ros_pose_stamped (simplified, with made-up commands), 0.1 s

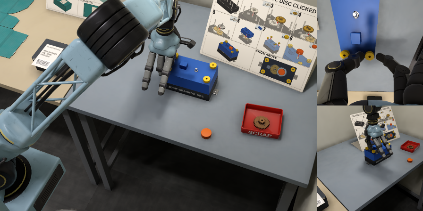R 679 -237 119, 0 0 -100, -100 2 0, 29, tips 0 -27 176, 30 125 157, 0 26 179, -30 125 156. Base. Camera -259 -683 1291, 52 28 -80, 39 -92 -6
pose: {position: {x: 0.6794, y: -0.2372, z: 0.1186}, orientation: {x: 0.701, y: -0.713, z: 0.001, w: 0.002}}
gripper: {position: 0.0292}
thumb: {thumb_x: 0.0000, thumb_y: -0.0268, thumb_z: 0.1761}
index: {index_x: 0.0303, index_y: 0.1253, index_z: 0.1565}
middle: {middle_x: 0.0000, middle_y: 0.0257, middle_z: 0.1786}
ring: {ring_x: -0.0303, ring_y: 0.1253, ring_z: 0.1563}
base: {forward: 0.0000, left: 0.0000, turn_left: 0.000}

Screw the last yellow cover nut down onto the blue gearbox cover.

pose: {position: {x: 0.6796, y: -0.2374, z: 0.1188}, orientation: {x: 0.700, y: -0.714, z: 0.001, w: 0.002}}
gripper: {position: 0.0173}
thumb: {thumb_x: 0.0000, thumb_y: -0.0204, thumb_z: 0.1761}
index: {index_x: 0.0303, index_y: 0.1268, index_z: 0.1549}
middle: {middle_x: 0.0000, middle_y: 0.0184, middle_z: 0.1764}
ring: {ring_x: -0.0303, ring_y: 0.1266, ring_z: 0.1549}
base: {forward: 0.0001, left: -0.0001, turn_left: 0.000}
